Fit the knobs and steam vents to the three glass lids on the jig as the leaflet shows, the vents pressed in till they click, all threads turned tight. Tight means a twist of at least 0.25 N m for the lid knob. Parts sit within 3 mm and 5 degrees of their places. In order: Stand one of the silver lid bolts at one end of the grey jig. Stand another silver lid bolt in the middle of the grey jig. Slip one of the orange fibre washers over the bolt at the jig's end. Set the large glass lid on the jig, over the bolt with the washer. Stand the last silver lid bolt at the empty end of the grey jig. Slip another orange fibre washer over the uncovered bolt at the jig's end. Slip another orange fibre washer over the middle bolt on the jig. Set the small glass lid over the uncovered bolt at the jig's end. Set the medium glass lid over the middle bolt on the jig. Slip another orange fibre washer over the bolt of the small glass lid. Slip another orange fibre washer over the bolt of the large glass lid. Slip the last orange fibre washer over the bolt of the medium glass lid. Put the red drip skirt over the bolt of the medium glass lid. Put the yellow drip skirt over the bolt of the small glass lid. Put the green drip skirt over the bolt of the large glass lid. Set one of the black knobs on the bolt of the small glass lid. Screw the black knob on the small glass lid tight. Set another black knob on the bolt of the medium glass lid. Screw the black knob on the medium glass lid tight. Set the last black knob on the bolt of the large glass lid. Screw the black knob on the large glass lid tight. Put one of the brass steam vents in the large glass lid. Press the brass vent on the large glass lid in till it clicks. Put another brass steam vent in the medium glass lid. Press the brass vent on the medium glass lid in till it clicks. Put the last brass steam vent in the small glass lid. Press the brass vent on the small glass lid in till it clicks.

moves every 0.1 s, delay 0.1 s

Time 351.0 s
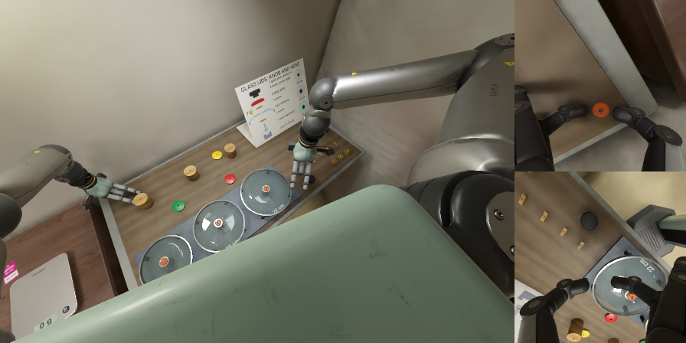C559 R543643343500600500486500401028t500476628i523602629m500522631r477600631e609541329 L345680328500600500400500506031t500526628i523397628m500477630r477398629e381571273

Li500502502
Li500501501
L500501499
hold
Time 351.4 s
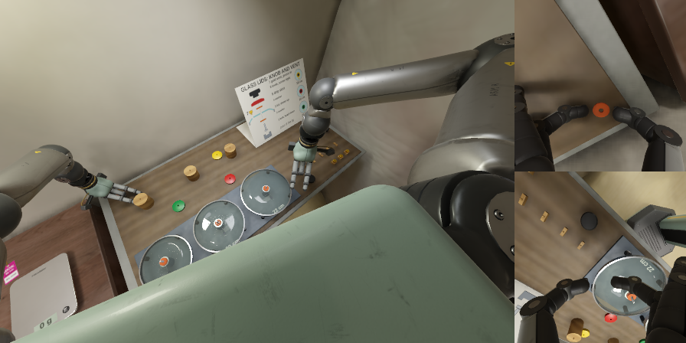C559 R543643343500600500486500401028t500476628i523602629m500522631r477600631e609541329 L345680328500600500400500506031t500526629i523397629m500477630r477398629e381571273

Lm500499501
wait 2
L501502499
Lt500498501m500501501
Lt500495501m500504501
Lt500495500
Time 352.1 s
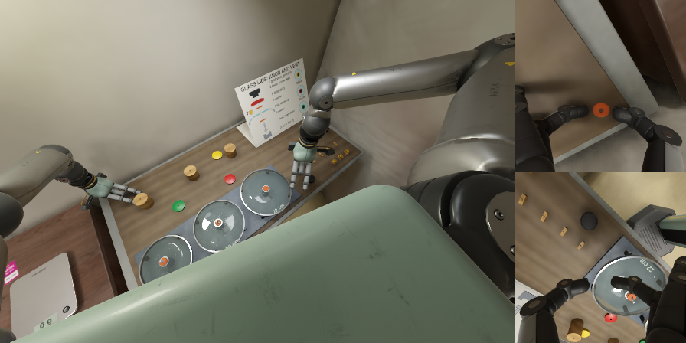C559 R543643344500600500486500401028t500476628i523602629m500522631r477600631e608541329 L345680328500600500400500506030t500525629i523397629m500477630r477398629e382572273

Lm500505500
Lt500497500m500505500
Lm500505500
Lt500497500m500504500
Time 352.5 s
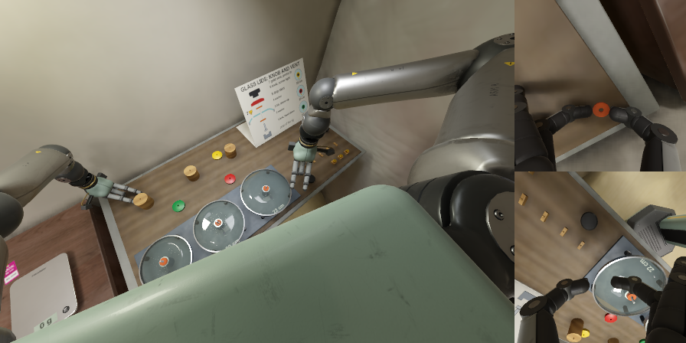C559 R543643344500600500486500401028t500476628i523602629m500522631r477600631e608541329 L345680328500600500400500506021t500521629i523397629m500483630r477398629e382572273

Lt500497500m500504500
Lt500496500m500504500
Lt500501500m500500501
Lt500499499i500502501m500503499r500501501
Lt500497498i500506505m500506497r500503503
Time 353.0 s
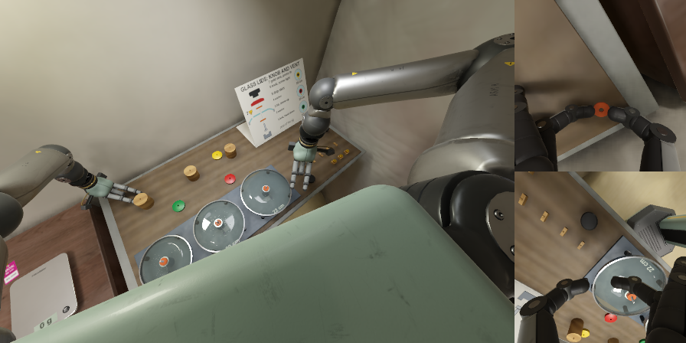C559 R543643344500600500486500401028t500476628i523602629m500522631r477600631e608541329 L345680328500600500400500506016t500520629i523399630m500486630r477398629e382571273

Lt500496498i500506505m500508496r500506505
Li500506505m500507496r500506505
Lt500494498i500506505m500508496r500506505
L499502498500500501500i500506505r500506505
Li500506505r500506505
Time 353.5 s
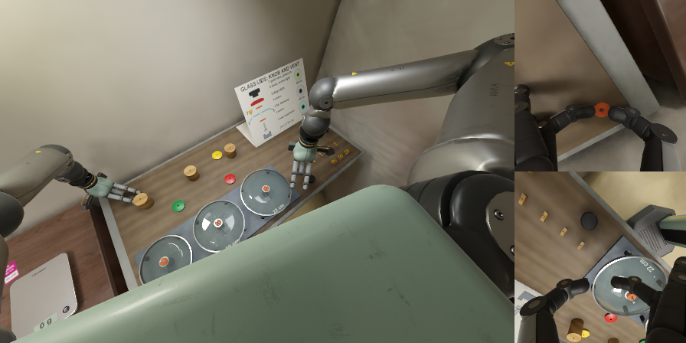C559 R543643344500600500486500401028t500476628i523602629m500522631r477600631e608541329 L345680328501600500400501506016t500519629i523401632m500486630r477401632e382572273

hold
L499503499
Li500506505r500506505
hold
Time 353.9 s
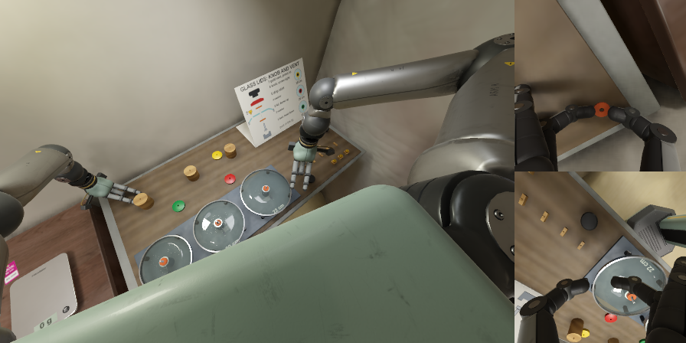C559 R543643344500600500486500401028t500476628i523602629m500522631r477600631e608541329 L345680328501600500400501506016t500519629i523402633m500486630r477403634e382572273

L499502499
L499499499t500494497i500508506r500508506
L498492497
L498482494
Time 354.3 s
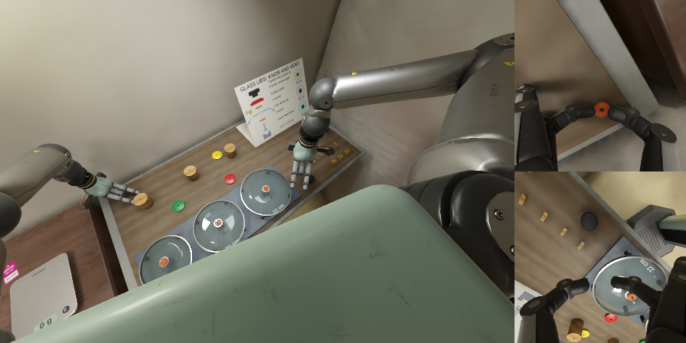C559 R543643344500600500486500401028t500476628i523602629m500522631r477600631e608541329 L345679328501600500400501506016t500519629i523406637m500486630r477406637e381571273

L498471489
L498459483
L502454479e474465465
L510455477e477467466
